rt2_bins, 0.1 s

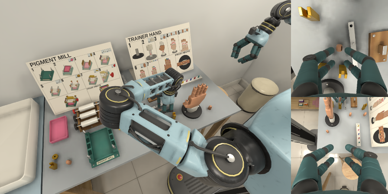R 404 -242 237, 1 50 -87, 100 -2 0, 26, tips 18 -21 131, 19 21 131, -19 21 131, -19 -21 131. L 416 156 35, 2 12 -99, 98 -17 0, 23, tips 19 19 131, 19 -19 131, -19 -19 131, -19 19 131. Base. Camera 60 401 676, 57 -23 -79, -41 -91 -3

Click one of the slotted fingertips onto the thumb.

0 128 128 128 128 128 128 195 128 128 128 128 128 128 128 128 128 128 128 128 128 128 125 128 128 128 203 128 128 128 128 128 128 128 128 128 128 128 128 128 128 128
